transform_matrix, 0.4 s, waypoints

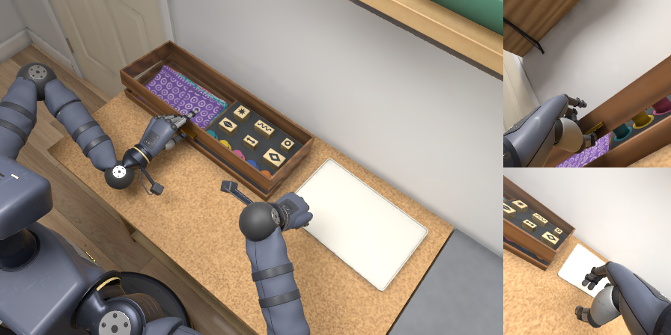R 442 -337 143, 0 0 -100, 98 -18 0, 37, tips 15 20 125, 24 73 125, 6 73 126, -10 40 66, -21 39 59. L 544 37 87, 83 -8 -56, -55 5 -83, 29, tips 15 -31 125, 21 -106 124, 6 -44 75, -10 -40 66, -21 -39 59. Base. Camera 55 -492 1081, 43 27 -86, 57 -82 2
right matrix: 0.180 0.984 0.004 0.442 0.984 -0.180 0.002 -0.337 0.003 0.004 -1.000 0.143; gripper: 0.037; thumb: 0.015 0.020 0.125; index: 0.024 0.073 0.125; middle: 0.006 0.073 0.126; ring: -0.010 0.040 0.066; little: -0.021 0.039 0.059
left matrix: -0.093 -0.555 0.827 0.544 -0.996 0.051 -0.077 0.037 0.001 -0.830 -0.557 0.087; gripper: 0.029; thumb: 0.015 -0.031 0.125; index: 0.021 -0.106 0.124; middle: 0.006 -0.044 0.075; ring: -0.010 -0.040 0.066; little: -0.021 -0.039 0.059
base: 0.000 0.000 0.000

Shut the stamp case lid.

right thumb: 0.016 0.020 0.125
left matrix: -0.092 -0.555 0.827 0.542 -0.996 0.051 -0.077 0.036 0.001 -0.831 -0.557 0.076; gripper: 0.027; thumb: 0.015 -0.032 0.124; middle: 0.006 -0.044 0.074
